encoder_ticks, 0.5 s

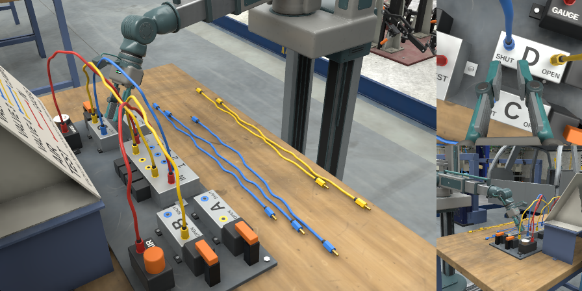R joints -10 86 84 81 7 -54 -12, 777 155 92, 50 19 -85, 35 -94 0, 20. Torso joints 700. Camera 1053 1131 633, -43 -71 -55, -85 53 -3
1930,3023,84,81,2123,1434,1909,20,700

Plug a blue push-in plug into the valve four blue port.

1929,3088,84,80,2056,1047,1933,25,700
